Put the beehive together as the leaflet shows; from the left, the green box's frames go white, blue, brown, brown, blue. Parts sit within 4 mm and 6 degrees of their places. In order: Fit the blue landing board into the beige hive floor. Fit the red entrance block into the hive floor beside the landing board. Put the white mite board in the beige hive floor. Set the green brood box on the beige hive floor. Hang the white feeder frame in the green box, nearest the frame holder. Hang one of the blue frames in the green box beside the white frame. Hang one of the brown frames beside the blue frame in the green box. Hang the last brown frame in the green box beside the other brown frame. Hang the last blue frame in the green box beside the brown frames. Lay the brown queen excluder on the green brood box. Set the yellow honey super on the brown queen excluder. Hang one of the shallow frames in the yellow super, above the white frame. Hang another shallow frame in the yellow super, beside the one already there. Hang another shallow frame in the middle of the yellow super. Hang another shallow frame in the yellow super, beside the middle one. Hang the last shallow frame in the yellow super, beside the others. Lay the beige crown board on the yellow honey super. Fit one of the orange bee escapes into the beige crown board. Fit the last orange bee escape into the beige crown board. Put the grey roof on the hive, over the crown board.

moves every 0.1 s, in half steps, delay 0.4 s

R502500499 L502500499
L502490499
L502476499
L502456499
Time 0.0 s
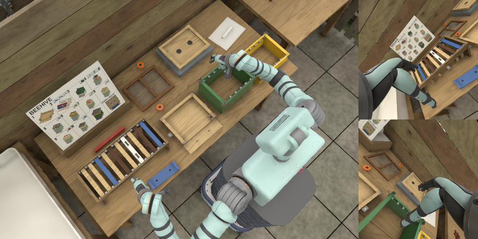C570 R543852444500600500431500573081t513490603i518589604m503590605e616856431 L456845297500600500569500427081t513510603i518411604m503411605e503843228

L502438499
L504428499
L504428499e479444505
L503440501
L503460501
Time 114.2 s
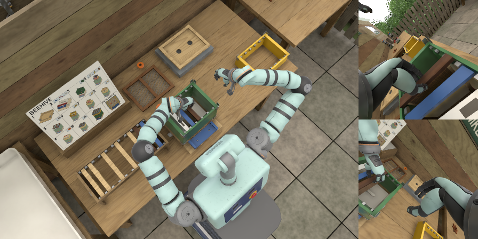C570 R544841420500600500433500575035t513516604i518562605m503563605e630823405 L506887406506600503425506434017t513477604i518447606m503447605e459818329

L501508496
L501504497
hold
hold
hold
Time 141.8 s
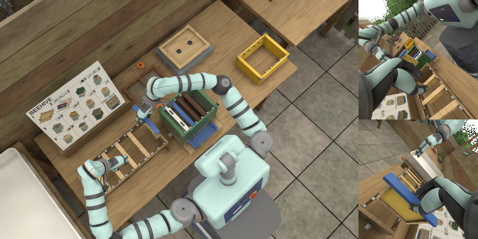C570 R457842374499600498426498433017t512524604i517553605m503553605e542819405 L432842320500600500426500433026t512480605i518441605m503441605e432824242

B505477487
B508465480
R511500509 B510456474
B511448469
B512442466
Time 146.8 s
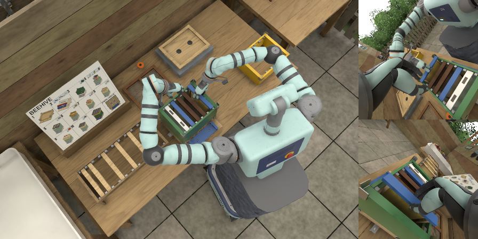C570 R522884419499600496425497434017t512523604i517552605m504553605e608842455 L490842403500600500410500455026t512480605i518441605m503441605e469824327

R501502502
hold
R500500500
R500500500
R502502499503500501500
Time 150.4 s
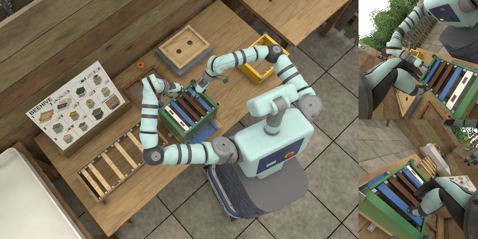C570 R521874419497600498425497434029t512517605i518558605m504559605e608835455 L490842403500600500410500456026t512480605i518441605m503441605e469824328

hold
hold
R504502499
B500500499
B499503491
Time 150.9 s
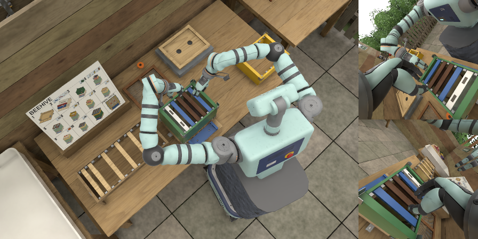C570 R521869419497600498425497434026t513520605i518559605m504559605e608833454 L490842403500600500410500455026t512480605i518441605m503441605e469824328

B496510475
B494516458
B493520447
B493522442
B493521445
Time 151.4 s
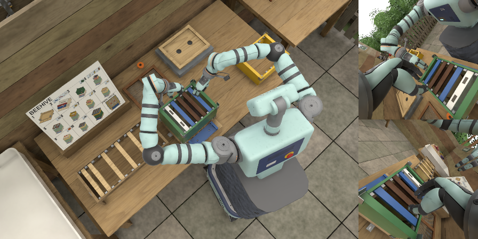C570 R522870420497600498424497435026t513520605i518559605m504559605e611833453 L491842405500600500410500457026t512480605i518441605m503441605e467824331

B494517456
B496511473
B499504490
hold
hold
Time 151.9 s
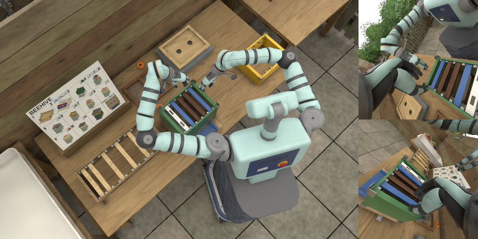C570 R531870427497600499412497452026t513520605i518559605m504559605e625833441 L497842418501600500403501476026t512480605i518441605m503441605e460824351

hold
hold
L491516505503498501500t500503500i500498500m500497500
L482534515503494501500
L470552523504490501500m500498500
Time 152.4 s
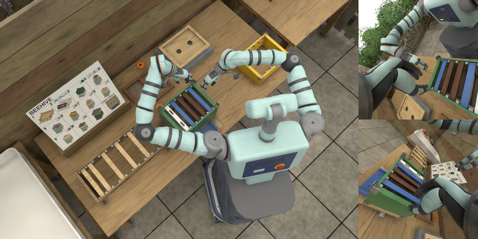C570 R533870428497600499411497455026t513520605i518559605m504559605e626833440 L499842420500600500402500479026t512480605i518441605m503441605e459824353

L459568529507486502500
L452576533508484504500
L450580534508484504500
L451582536508484504500
L451582536508484506500
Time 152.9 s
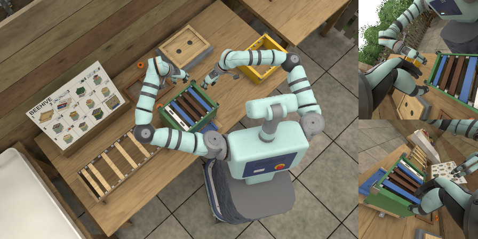C570 R532870428497600499411497455026t513520605i518559605m504559605e626833440 L493851424500600503403501474031t512482605i518439605m503439605e458827351

L451580536510484505500
L451580536510484503500
L452580538508484504500
L452582538508484506500
L451582536508484506500
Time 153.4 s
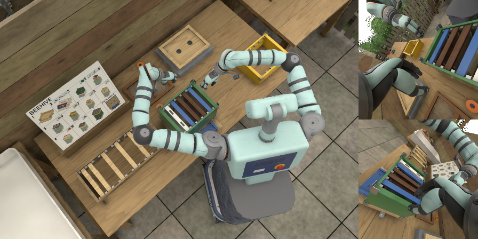C570 R532870428497600499411497455026t513520605i518559605m504559605e626833440 L478874435496600509409500459031t512482605i518439605m503439605e457832352

L451580536510484503500
L452580538510484503500
L454580537508484506500e506542536
L454578537508484506500
L459570533508486504500
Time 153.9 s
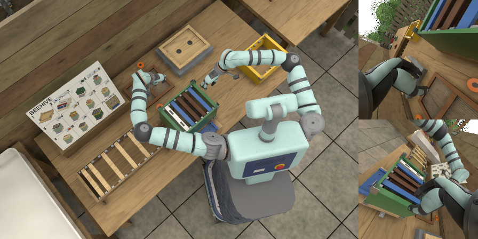C570 R532870428497600499411497455026t513520605i518559605m504559605e626833440 L464897445491599515416501446031t512482605i518439605m503439605e456842358

L470552523505490502500
L480532515505492502500
L491516510
L497506503
L503502501501500502500
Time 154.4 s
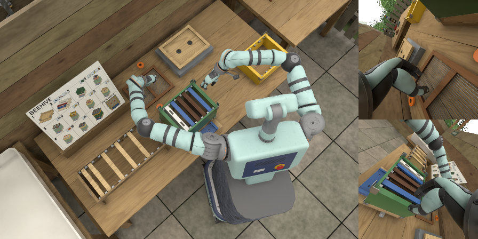C570 R532870428497600499411497455026t513520605i518559605m504559605e626833440 L451918455487597519424502435031t512482605i518439605m503439605e459854368

hold
hold
hold
hold
hold
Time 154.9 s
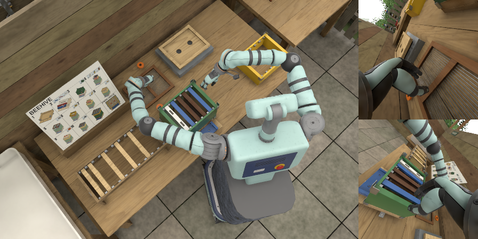C570 R532870428497600499411497455026t513520605i518559605m504559605e626833440 L448921457485597521425503434031t512482605i518439605m503439605e459857369

hold
L504498499
hold
L502498499
hold
L502502499
L501514497
L499530496
L499542496
L501544497
L501534497
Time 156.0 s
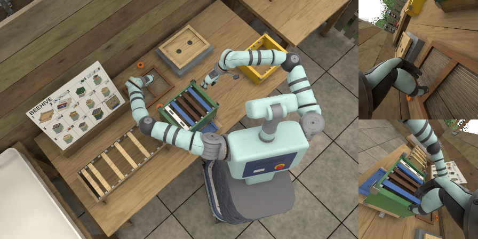C570 R532870428497600499411497455026t513520605i518559605m504559605e626833440 L448922457485597521425503434031t512482605i518439605m503439605e460857370

L501522497
L501512497
L502506499
hold
hold
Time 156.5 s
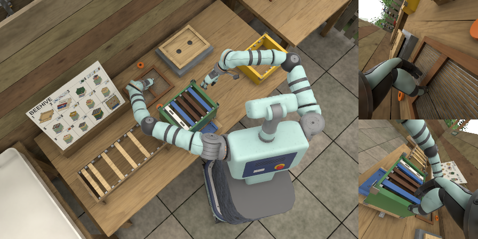C570 R532870428497600499411497455026t513520605i518559605m504559605e626833440 L448932457485597521425503434031t512482605i518439605m503439605e461863372

Lt501496500i500503500m500503500
Lt500494500i500505500m500505500
Lm500505500
Lt500495500i500506500m500505500
Lt500495500i500506500m500505500
Lt500498500i500506500m500505500
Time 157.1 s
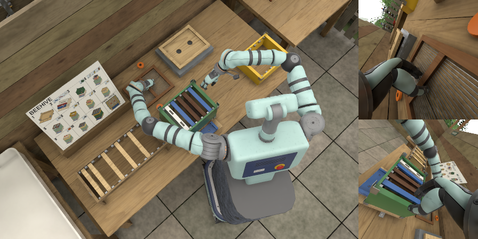C570 R532870428497600499411497455026t513520605i518559605m504559605e626833440 L448933457485597521425503434029t512481605i518440605m503440605e461864372

Lt500501500i500507500m500506500
Li500507500m500506500
Li500508499m500500499
Lt500497499i500505499m500502499
Lt501490498i500505498m500502499
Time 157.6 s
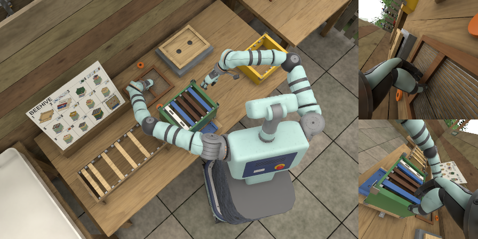C570 R532870428497600499411497455026t513520605i518559605m504559605e626833440 L448933457485597521425503433017t512476605i518447606m503448606e461864372

Lt501484496i500507497m500505499
L501500497t502482495i499509496m500505498
L503482497
L502458499t501486496i499508497
L502428499t501489497m500503499
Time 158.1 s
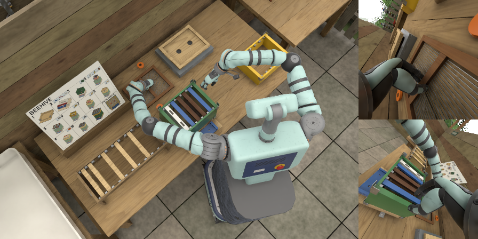C570 R532870428497600499411497455026t513520605i518559605m504559605e626833440 L448933457485597521425503433014t512478605i518451606m503451605e461864372

L504406499
L503396497t501488497
L503394497t501487496i500510496
L504394494t501485495i500511496m501504498
L508396487500502500500
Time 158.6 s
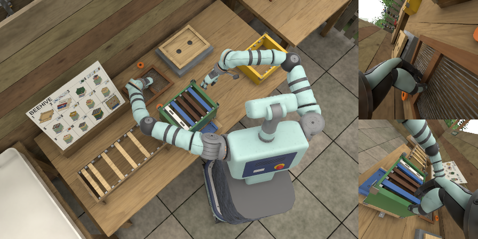C570 R532870428497600499411497455026t513520605i518559605m504559605e626833440 L448925457485597521425503433012t513476605i517450606m503452605e460858370

L515402469500506500500t501486496
L522410452500508500500
L530424435500512500500
L536440420500516500500
L539458410499518498500
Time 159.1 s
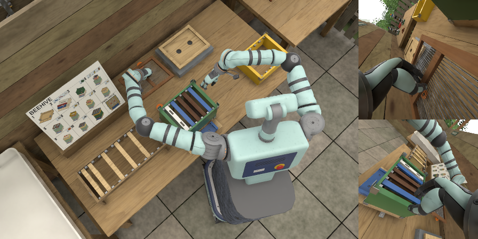C570 R532870428497600499411497455026t513520605i518559605m504559605e626833440 L449893454485597521425502434012t513475604i519450606m504452605e457840361

L542470407499518498500
L542476407500518500500
L538480415498516501500
L531486436497512499500
L520490459499510498500
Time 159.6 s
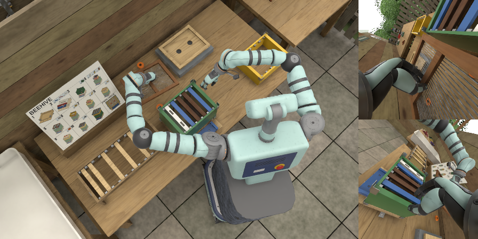C570 R532870428497600499411497455026t513520605i518559605m504559605e626833440 L458876434487596523417503445012t513476604i519450606m504452605e458827340

L509494478
L506498487
hold
hold
hold
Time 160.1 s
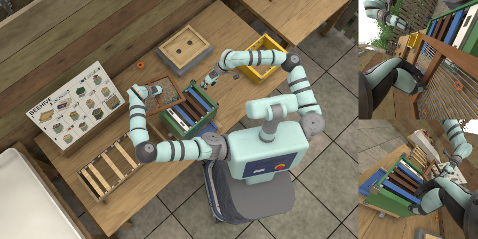C570 R532870428497600499411497455026t513520605i518559605m504559605e626833440 L466872417490596525411502454012t513476604i519450606m504452605e463819328

hold
B501493504
B502482510
B503470517
B503459524
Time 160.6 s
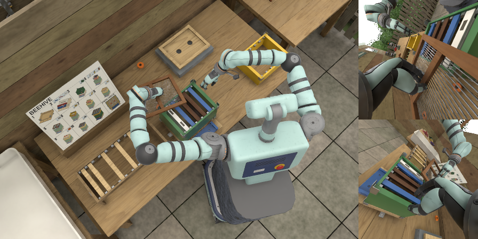C570 R532870428497600499411497455026t513520605i518559605m504559605e626833440 L466872416490596524411503455012t513476604i519450606m504452605e463819327

B505450529
B506443533
B506440535
Lt502486496 B506439536
B507440535
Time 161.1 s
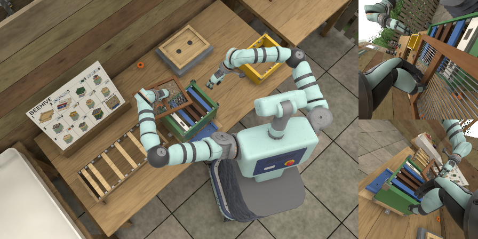C570 R543869429497600499415497448026t513520605i518559605m504559605e635833448 L478872412489596524414503448012t513476604i519450606m504452605e481819323

B506444532
B505452528
B504461523
B503471517
B501483510
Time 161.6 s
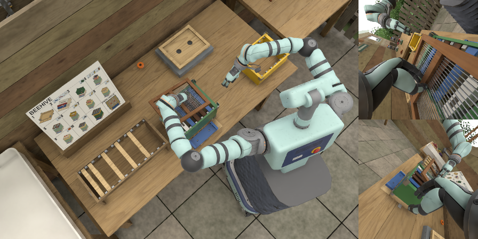C570 R562869433497600499422497437026t513520605i518559605m504559605e650833464 L499872408485596522422502437012t513476604i519450606m504452605e514819320

hold
hold
hold
hold
hold
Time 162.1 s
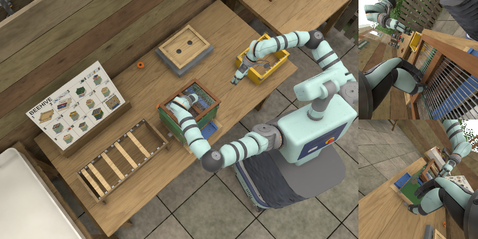C570 R570869435497600498426497433026t513520605i518559605m504559605e656833471 L509872406484596521426502433012t513476604i519450606m504452605e528819319

hold
hold
hold
hold
hold
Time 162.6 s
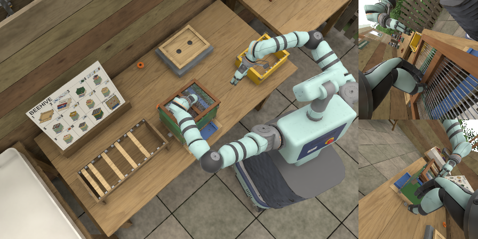C570 R569870435497600498426497433026t513520605i518559605m504559605e656833471 L508872406484596521426502433012t513476604i519450606m504452605e528819319

L501496497505500502500
L499494496511498502500
L499496496518498502500
L499500496522500503500
L501512496516500503500
L501522497507500502500
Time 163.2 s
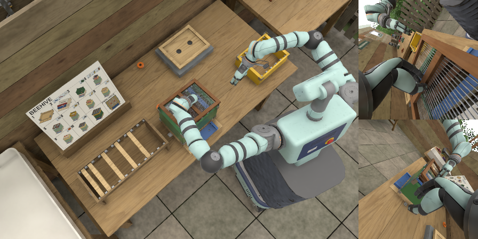C570 R569870435497600498426497433026t513520605i518559605m504559605e656833471 L508872406484596523426503433012t513476604i519450606m504452605e528819319

L502518499503500501500
L504508499
Lt503486496m500505498
hold
hold
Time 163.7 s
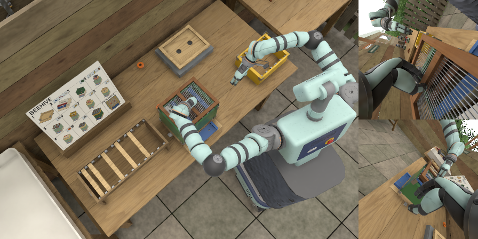C570 R569870434497600498426497433026t513520605i518559605m504559605e656833471 L507875406481591536426511434012t513476604i519450606m504452605e531818316

hold
L502510499
L502520499500502500500
L502522499
L502522499
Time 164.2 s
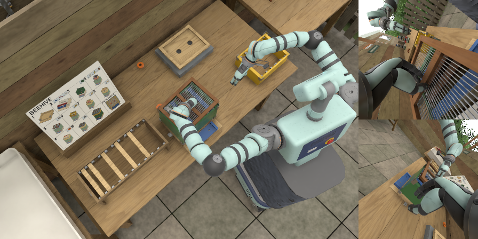C570 R569870434497600498426497433026t513520605i518559605m504559605e656833471 L507876406481591536426511433012t514476605i519450606m504453605e531818316

L504522499t500485496i498511496
L504526499
L502532499
L500538500
L498540501
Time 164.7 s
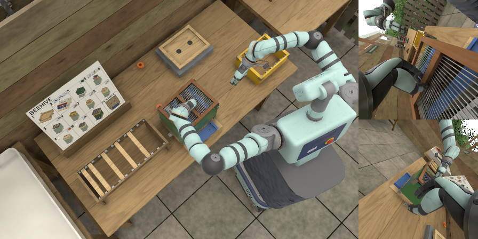C570 R569869434497600499426497433026t513520605i518559605m504559605e656833471 L507880406481591537426511434012t514476604i519450606m504452605e529819317

L499540503
R494504502 L496504501500500500500
hold
hold
hold
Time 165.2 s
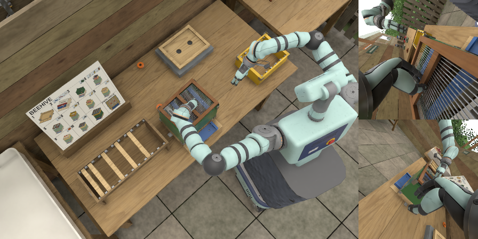C570 R570869434497600498426497433026t513520605i518559605m504559605e656833471 L507881406480591537426511434012t511475604i517450606m503452604e529819317

R503498497
L499504498
L499502498
L502500499
L502494499
